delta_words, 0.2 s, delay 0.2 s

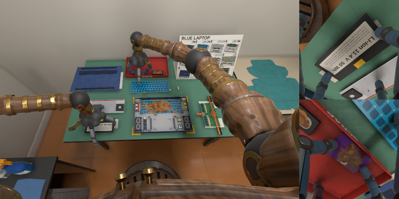R -74 793 738, 0 100 1, -100 0 -1, 79, tips 0 -47 178, 122 0 175, 0 51 179, -123 0 175. L -297 785 309, 0 100 1, -100 0 -3, 143, tips 0 83 180, 116 0 177, 0 -80 179, -116 0 177. Base. Head -10 58. Camera 816, 0 85 52, 100 0 0

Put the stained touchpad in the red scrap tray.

R down 1 tipaway 0 open 5t500497501i499500500m500503500r500500500 L right 0 tipaway 0 close 16t500468496i500500500m500546491r500500500 B500500500
